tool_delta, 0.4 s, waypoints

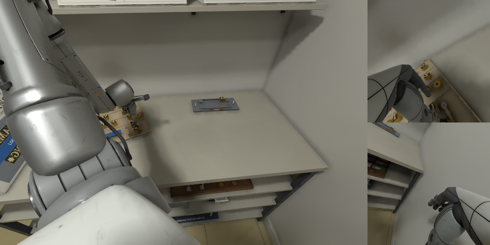R 532 463 -70, 0 100 0, 42 0 91, 104, tips 9 -10 133, 25 112 135, 6 113 135, -11 113 131. L -247 504 579, 0 100 0, 38 0 -93, 16, tips 15 -28 134, 16 -73 135, 7 -46 80, -11 -43 71. Base. Head 50 43. Camera 1374, 0 68 73, 100 0 0

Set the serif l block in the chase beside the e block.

R500500500t500500500i500500500m500500500r500500500 L484492519500500498499t500500500i500500500m500500500r500500500 B500500500
